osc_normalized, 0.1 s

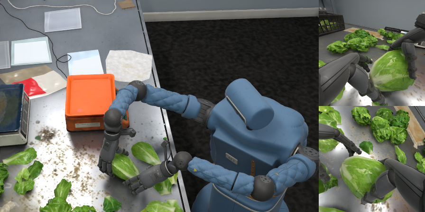R 632 -360 69, -45 11 -89, 89 -5 -45, 87, tips 17 1 125, 29 109 121, 6 100 125, -18 112 118. L 643 -253 63, -16 -64 -75, -98 17 7, 88, tips 18 10 123, 29 -107 123, 6 -83 126, -17 -98 123. Camera 1542 451 1382, -63 -44 -64, -60 80 4

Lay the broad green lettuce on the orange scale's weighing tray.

[0.001, 0.006, 0.013, 0.000, 0.000, 0.000, -0.47, 0.000, 0.000, 0.000, 0.000, 0.000, 0.000, 0.000, 0.000, 0.000, 0.000, 0.000, 0.000, 0.003, 0.090, 0.081, 0.000, 0.000, 0.000, -1.00, 0.000, 0.000, 0.000, 0.000, 0.000, 0.000, 0.000, -0.026, 0.004, 0.000, 0.000, 0.000]
